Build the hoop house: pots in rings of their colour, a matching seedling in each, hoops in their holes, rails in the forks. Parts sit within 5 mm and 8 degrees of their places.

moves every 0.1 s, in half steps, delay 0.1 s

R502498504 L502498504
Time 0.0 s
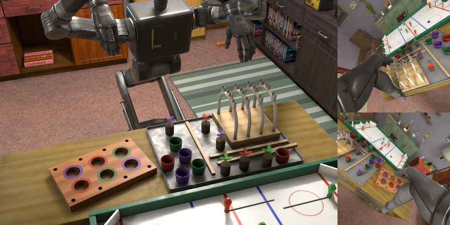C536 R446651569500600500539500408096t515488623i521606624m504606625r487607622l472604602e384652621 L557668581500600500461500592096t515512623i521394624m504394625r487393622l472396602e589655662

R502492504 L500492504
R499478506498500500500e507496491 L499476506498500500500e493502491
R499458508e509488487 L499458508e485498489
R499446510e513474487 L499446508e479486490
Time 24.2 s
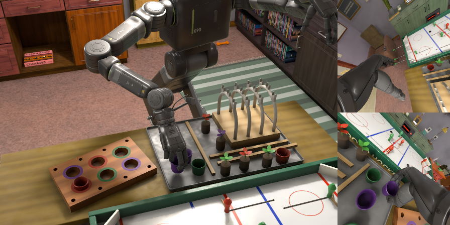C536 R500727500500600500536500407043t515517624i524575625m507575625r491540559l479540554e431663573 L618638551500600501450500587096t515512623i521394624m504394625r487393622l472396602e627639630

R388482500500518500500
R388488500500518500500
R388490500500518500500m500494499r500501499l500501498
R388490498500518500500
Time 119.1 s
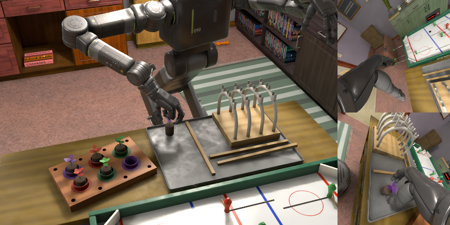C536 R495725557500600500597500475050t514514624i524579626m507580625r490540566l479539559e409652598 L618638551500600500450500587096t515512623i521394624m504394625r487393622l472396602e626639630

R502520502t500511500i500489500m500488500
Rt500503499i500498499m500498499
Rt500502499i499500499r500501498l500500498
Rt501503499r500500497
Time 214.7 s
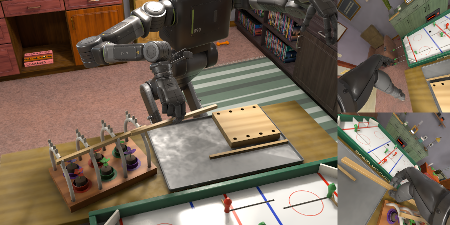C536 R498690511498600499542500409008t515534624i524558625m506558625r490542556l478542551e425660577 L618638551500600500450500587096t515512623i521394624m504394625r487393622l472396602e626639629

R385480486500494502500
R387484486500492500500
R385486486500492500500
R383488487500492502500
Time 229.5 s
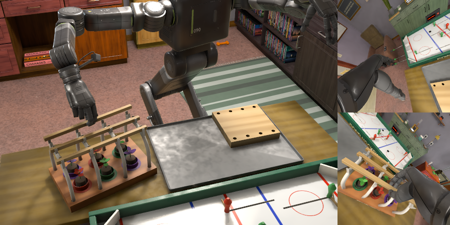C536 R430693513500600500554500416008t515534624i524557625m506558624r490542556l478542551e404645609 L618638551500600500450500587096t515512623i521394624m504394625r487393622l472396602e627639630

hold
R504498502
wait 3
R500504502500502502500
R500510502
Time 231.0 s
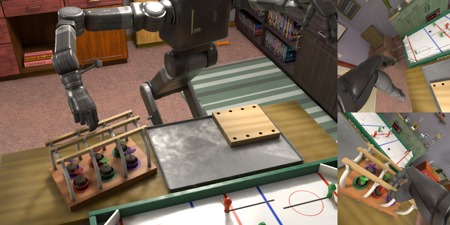C536 R430699513499600500553500415008t515534624i524557625m506558624r490542556l478542551e404645609 L618638551500600500450500587096t515512623i521394624m504394625r487393622l472396602e626639630

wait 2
Rt500505499i500497499m500497499
R500498502t501500500i500499500m500499500
Rt500499500i500501500m500501500
Rt500499500i500502500m500502500
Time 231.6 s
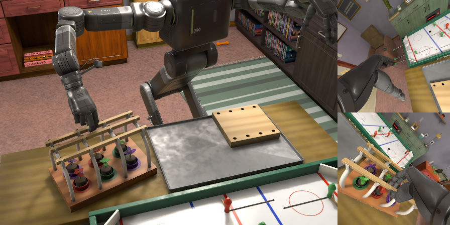C536 R430699513499600500553500415009t515533624i524558625m506558625r490542556l478542551e404645609 L618638551500600500450500587096t515512623i521394624m504394625r487393622l472396602e626639630

Rt500498500i500503500m500503500
R502496502t500498500i500503500m500503500
R502480502t500497500i500504500m500504500
R502460504i500504500m500504500r500498503l500500503
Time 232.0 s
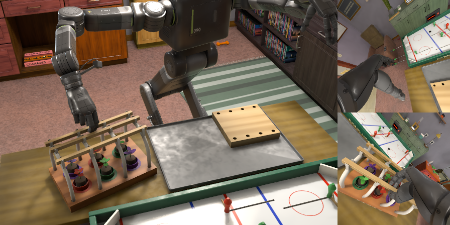C536 R430699513499600500553500415015t515531624i524561625m506561625r490542556l478542551e404645609 L618638551500600500450500587096t515512623i521394624m504394625r487393622l472396602e626639630

R503430508i500504500r500498506l501498505
R508412519t500498500i500503500m500503500r500499505l501497505
R518414544t500492500i500508500m500508500r500500503l501498504
R528428571t500488500i500512500m500512500r500500502l500500503e485486551
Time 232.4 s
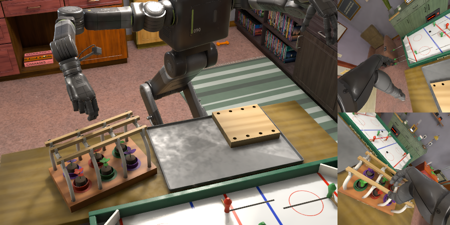C536 R431685515499600499553500415022t515529624i524565625m506565625r490540561l479540556e403644610 L618638551500600501450500587096t515512623i521394624m504394625r487393622l472396602e626639630

R534448587r500500502l500500502
R534462589r500500502l500500502
R528476571r500500502
R522482548r500500502
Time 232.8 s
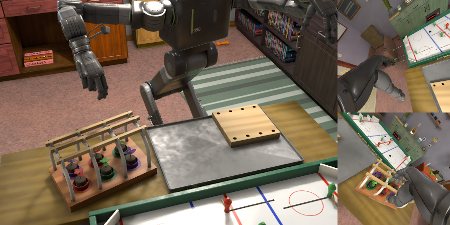C536 R437675532499600499553500415044t515518624i524577625m506577625r490540564l478539559e400641623 L618638551500600500450500587096t515512623i521394624m504394625r487393622l472396602e627639630

R512490525r500500502
hold
hold
hold
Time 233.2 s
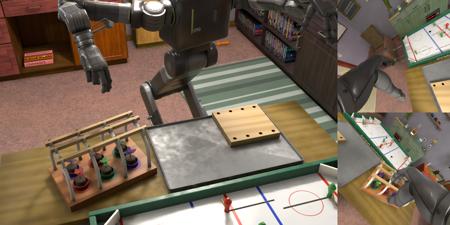C536 R439674537499600499553500415045t515517624i524577625m506577625r490540566l478539559e400639628 L618638551500600500450500587096t515512623i521394624m504394625r487393622l472396602e626639630

hold
hold
hold
R502498502
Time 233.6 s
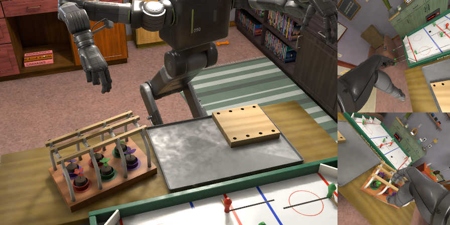C536 R439674537499600500553500415045t515517624i524577625m506577625r490540566l478539559e400639628 L618638551500600500450500587096t515512623i521394624m504394625r487393622l472396602e626639630

hold
hold
hold
hold
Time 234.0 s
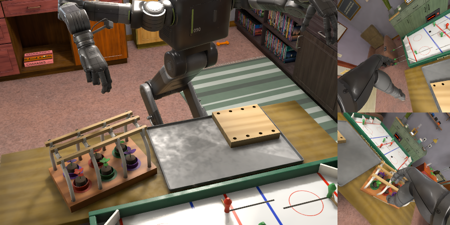C536 R439674537499600500553500415045t515517624i524577625m506577625r490540566l478539559e400639628 L618638551500600500450500587096t515512623i521394624m504394625r487393622l472396602e626639630

done
